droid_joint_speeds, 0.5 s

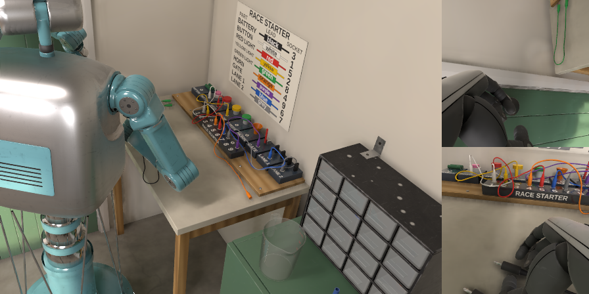R joints 10 30 -49 119 -27 -89 130, 426 -190 5, 54 24 -81, 41 -91 0, 16, tips 17 25 106, 17 68 108, 6 43 74. L joints 118 16 -94 129 76 -113 91, 383 102 295, 4 50 -87, -99 10 1, 12, tips 18 -28 107, 17 -66 108, 7 -44 74. Torso joints 315. Base. Camera -930 -583 994, 81 7 -58, 15 -98 9

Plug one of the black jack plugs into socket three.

[-0.01, 0.01, 0.02, -0.03, 0.01, 0.06, 0.03, 0.86, 0.000, -0.003, 0.001, 0.002, -0.003, -0.002, -0.001, 0.002, 0.000, 0.00, 0.00, 0.00, 0.00, 0.00, 0.00, 0.00, 0.87, 0.000, 0.000, 0.000, 0.000, 0.000, 0.000, 0.000, 0.000, 0.000, 0.000, 0.000, 0.000, 0.000]
